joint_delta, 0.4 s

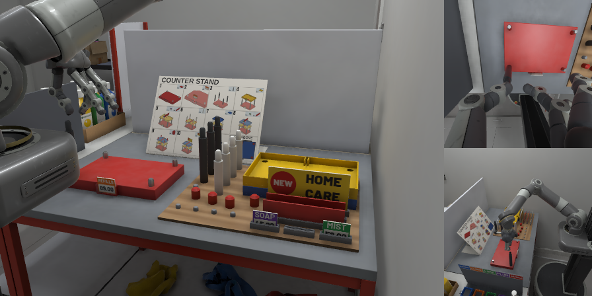R joints 29 65 87 107 -99 101 134, 526 211 243, 0 -6 -100, -1 -100 6, 21, tips 0 -23 175, 30 107 170, 0 20 177, -30 107 170. Torso joints 822. Base. Camera -369 -525 491, 90 30 -33, 31 -95 -1

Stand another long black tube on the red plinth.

R608490501505507495399505t500498501i500517488m500503501r500516488 T501 B500500500
